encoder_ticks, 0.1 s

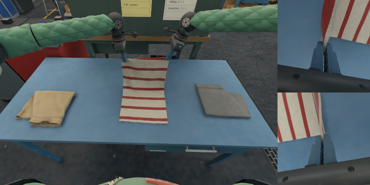R joints 103 45 -114 101 113 -61 -43, 791 -174 1057, -6 34 -94, 100 -1 -6, 3. L joints 85 37 -89 98 92 -83 -30, 794 86 1043, -7 -14 -99, -100 2 6, 4. Torso joints 766. Base. Head 0 50. Camera 143 -1 1519, 63 0 -77, 0 -100 0
3221,2565,753,3195,3332,1357,1562,3,3013,2466,1034,3166,3097,1106,1709,4,766,0,0,2048,2049,2617

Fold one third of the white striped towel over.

3192,2549,758,3155,3317,1374,1539,0,2996,2450,1030,3123,3077,1123,1681,0,766,0,0,2048,2049,2617
